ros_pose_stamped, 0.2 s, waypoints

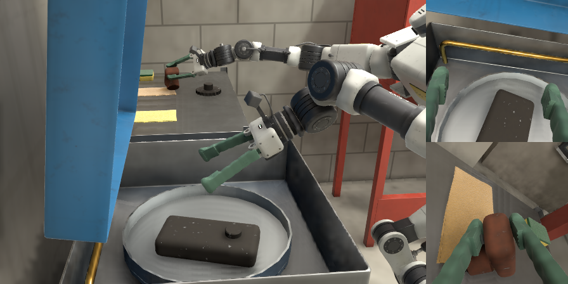R 908 -768 187, 88 -34 -33, 4 -65 76, 34. L 823 245 246, 87 -2 -50, -2 -100 0, 124. Camera 875 1054 671, -7 -91 -41, -100 8 -1
right_pose: {position: {x: 0.9077, y: -0.7675, z: 0.1872}, orientation: {x: 0.783, y: 0.230, z: 0.460, w: 0.350}}
right_gripper: {position: 0.0344}
left_pose: {position: {x: 0.8231, y: 0.2445, z: 0.2463}, orientation: {x: 0.866, y: -0.008, z: 0.500, w: 0.005}}
left_gripper: {position: 0.1240}

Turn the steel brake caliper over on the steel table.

right_pose: {position: {x: 0.9080, y: -0.7717, z: 0.1910}, orientation: {x: 0.794, y: 0.216, z: 0.466, w: 0.326}}
right_gripper: {position: 0.0223}
left_pose: {position: {x: 0.8231, y: 0.2446, z: 0.2462}, orientation: {x: 0.866, y: -0.008, z: 0.500, w: 0.005}}
